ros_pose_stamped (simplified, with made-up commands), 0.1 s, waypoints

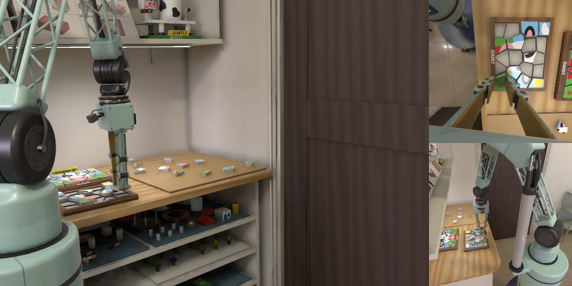R 436 345 68, 1 1 -100, 18 98 1, 35. Base. Camera -185 -883 425, 62 76 -18, 77 -64 -3
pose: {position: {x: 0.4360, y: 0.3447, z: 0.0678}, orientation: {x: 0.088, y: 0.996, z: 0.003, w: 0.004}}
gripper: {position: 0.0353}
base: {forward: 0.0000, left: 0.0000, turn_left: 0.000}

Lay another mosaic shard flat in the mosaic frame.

pose: {position: {x: 0.4362, y: 0.3450, z: 0.0671}, orientation: {x: 0.089, y: 0.996, z: 0.000, w: -0.002}}
gripper: {position: 0.0256}
base: {forward: -0.0003, left: 0.0000, turn_left: 0.000}
